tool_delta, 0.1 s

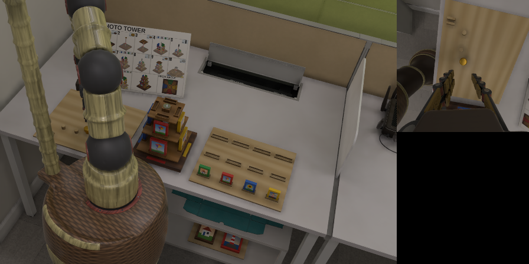R -304 1324 1303, 1 100 -1, 7 1 100, 47. Base. Camera 1454, 7 73 68, 100 -9 0

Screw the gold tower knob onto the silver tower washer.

R527502534499501498500 B500500500
